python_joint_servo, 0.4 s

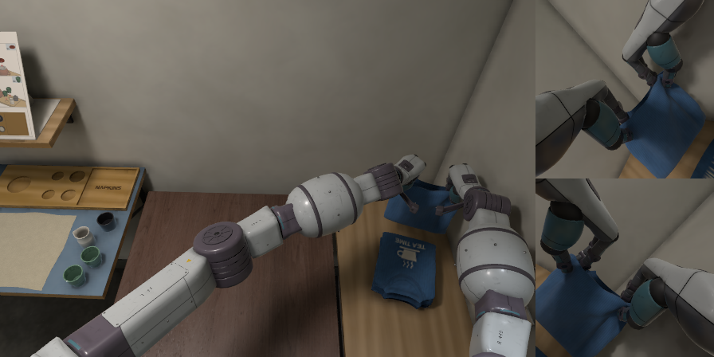R joints 114 34 -89 47 93 -27 -14, 1106 -330 256, 39 2 -92, 86 35 37, 3, tips 20 37 153, 29 61 154, 8 60 154. L joints 108 -9 -70 33 30 -44 36, 1081 -197 251, 37 2 -93, -89 27 -36, 4, tips 22 -37 153, 30 -62 155, 3 -61 155. Torso joints 423. Base. Camera 167 -221 1218, 57 32 -75, 47 -88 -2
right.servo_j([1.983, 0.601, -1.546, 0.817, 1.623, -0.476, -0.240])
right.gripper.move(0.003)
right.move_thumb(0.020, 0.037, 0.153)
right.move_index(0.029, 0.061, 0.154)
right.move_middle(0.008, 0.060, 0.154)
left.servo_j([1.883, -0.151, -1.214, 0.580, 0.515, -0.773, 0.635])
left.gripper.move(0.004)
left.move_thumb(0.022, -0.037, 0.153)
left.move_index(0.030, -0.062, 0.155)
left.move_middle(0.003, -0.061, 0.155)
torso.move(0.423)
base.move(0.000, 0.000, 0.000)

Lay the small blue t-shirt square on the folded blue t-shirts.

right.servo_j([1.953, 0.646, -1.580, 0.893, 1.567, -0.411, -0.171])
right.gripper.move(0.000)
right.move_thumb(0.025, 0.069, 0.141)
right.move_index(0.028, 0.038, 0.144)
right.move_middle(0.007, 0.051, 0.149)
left.servo_j([1.886, -0.105, -1.410, 0.673, 0.539, -0.752, 0.814])
left.gripper.move(0.000)
left.move_thumb(0.025, -0.071, 0.140)
left.move_index(0.028, -0.039, 0.144)
left.move_middle(0.007, -0.050, 0.148)
